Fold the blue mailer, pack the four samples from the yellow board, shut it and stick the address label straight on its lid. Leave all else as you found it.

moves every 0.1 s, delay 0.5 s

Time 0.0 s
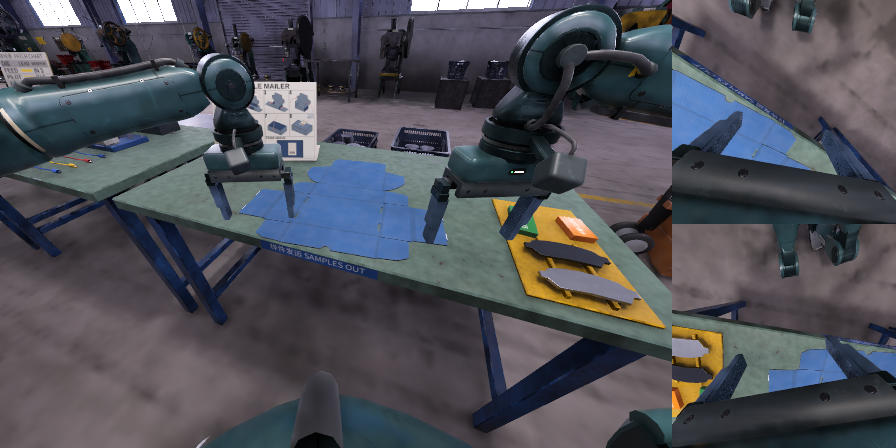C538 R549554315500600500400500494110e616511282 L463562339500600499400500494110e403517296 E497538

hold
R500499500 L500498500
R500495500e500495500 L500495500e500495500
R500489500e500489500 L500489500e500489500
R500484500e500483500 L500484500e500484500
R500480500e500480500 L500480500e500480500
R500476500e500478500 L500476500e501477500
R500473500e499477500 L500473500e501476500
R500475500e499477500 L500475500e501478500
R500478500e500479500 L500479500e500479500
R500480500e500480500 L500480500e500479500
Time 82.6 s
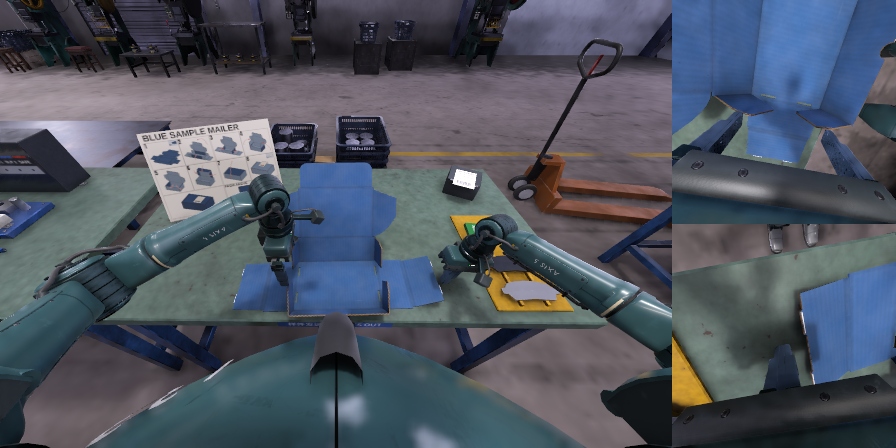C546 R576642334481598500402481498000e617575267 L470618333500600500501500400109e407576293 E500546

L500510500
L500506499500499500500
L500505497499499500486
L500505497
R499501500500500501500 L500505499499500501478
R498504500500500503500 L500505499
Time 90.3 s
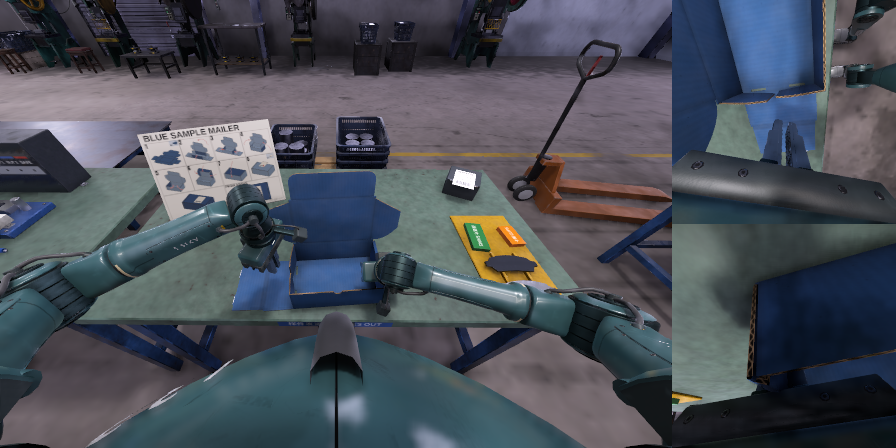C546 R528639341496585553400499494009e599584283 L459619329501600504465504407007e397572289 E500546

L464524503501535499500
L464523503501535499500
L467522502501533499500
L479514502501522499500
L492506502
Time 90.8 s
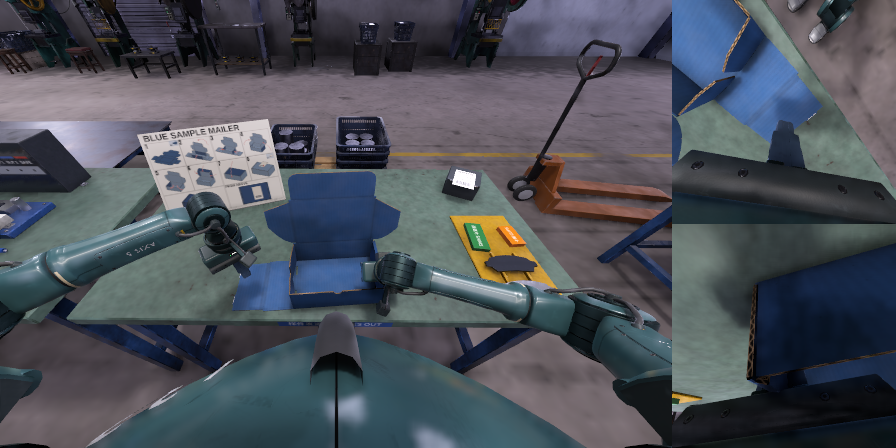C546 R528639341496585553400499494009e599584283 L441625328502600501416503446000e385565280 E500546

hold
L500501501
hold
R503513503501502498509
hold
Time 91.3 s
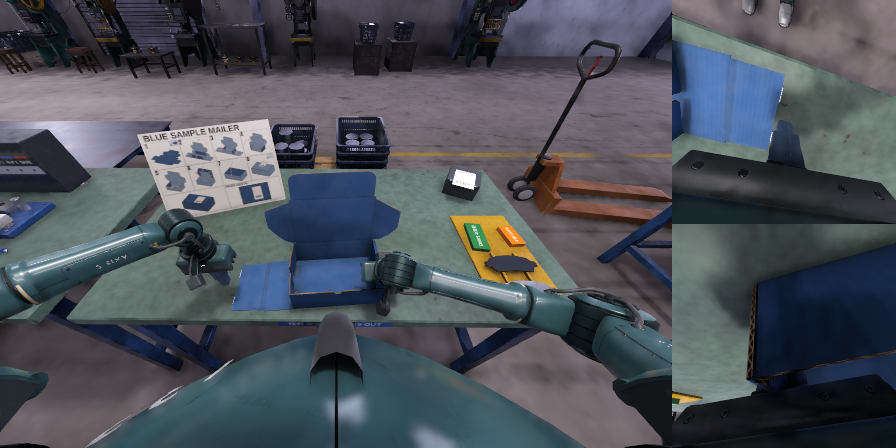C546 R528639341496585553400499494009e599584283 L426634329506600501400506493000e378562271 E500546

R503513503501502498509
hold
R503512503
hold
hold
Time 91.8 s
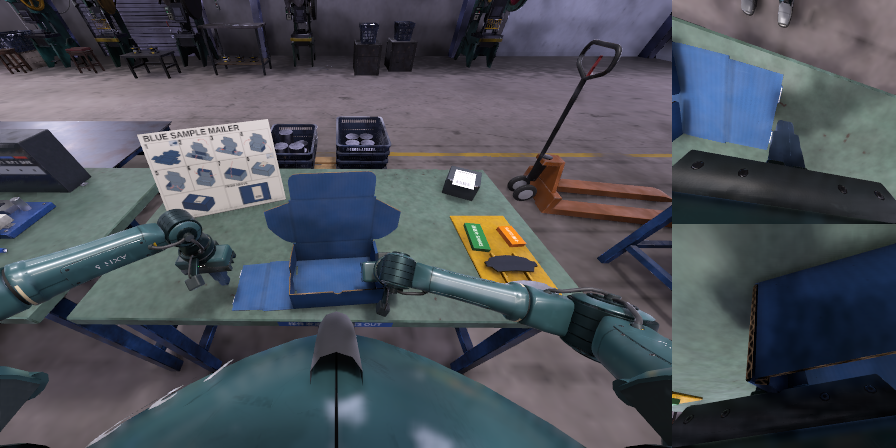C546 R528639341496585553400499495010e599584283 L426634329505600501400505493000e378562271 E500546

hold
L500519502499500503500
L499534502499500506500
L500533501
L501518502
L504508501
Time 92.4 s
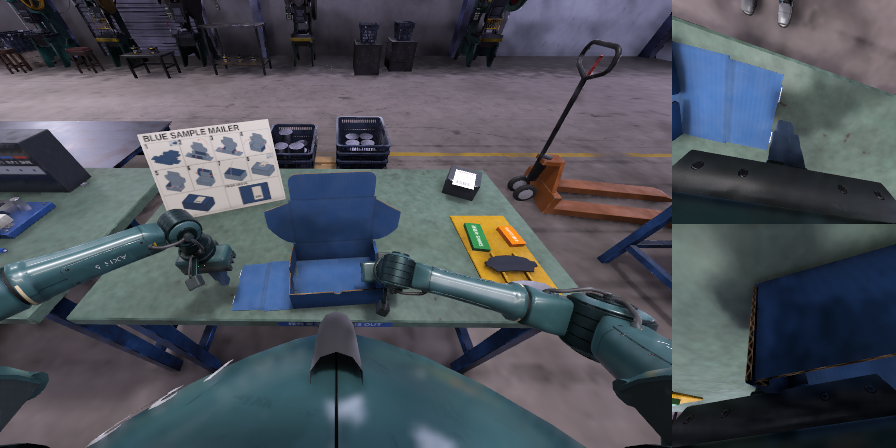C546 R528639341497585553400499495010e599584283 L426634328505600501400505493000e378562271 E500546

L507506501
L510506501
L512505502
L513500502
L511494501
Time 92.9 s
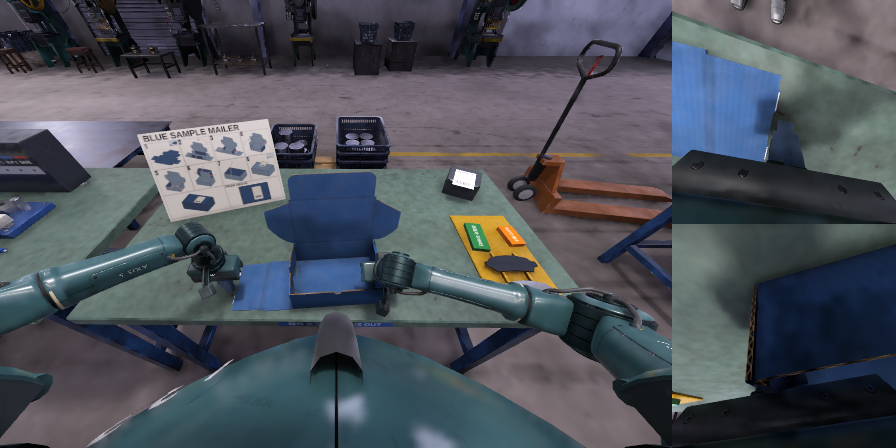C546 R528639341497585553400499495010e599584283 L426644329500600500400500493000e381567273 E500546

L508485501
L512480501
L516479501
L519480502
L523483502
